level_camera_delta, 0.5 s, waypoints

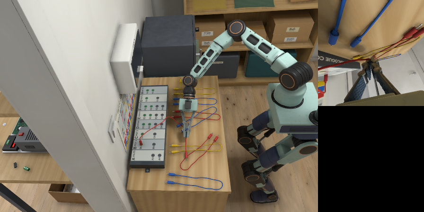R 30 1189 822, -14 57 -81, 99 0 -16, 2. Base. Camera 2005, -7 75 65, 100 10 0

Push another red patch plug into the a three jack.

R529502555499562500498 B500500500
